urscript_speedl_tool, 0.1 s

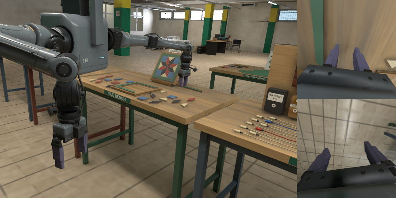R -228 405 647, 0 100 0, 41 0 91, 94. L 289 416 1736, -1 100 -1, -74 -1 -67, 40. Base. Camera 460, 1 30 95, 100 -5 0

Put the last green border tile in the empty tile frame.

speedl(in_tool([0.000, 0.000, 0.000, 0.00, 0.00, 0.00]), a=5) # right
rq_move(0) # right
speedl(in_tool([0.027, -0.076, 0.019, 0.00, 0.00, 0.00]), a=5) # left
rq_move(148) # left
set_base([0.000, 0.000, 0.00])
